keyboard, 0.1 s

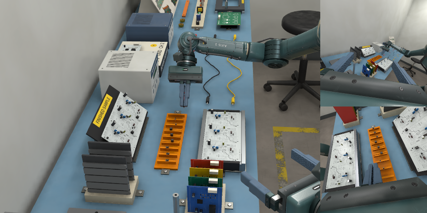R 35 801 1266, -11 72 -69, -99 0 15, 2. L 178 560 649, -49 7 87, 87 0 49, 110. Base. Camera 881, -3 54 84, 100 5 0

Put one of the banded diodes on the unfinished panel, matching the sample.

R> d16 r2 s15 x2
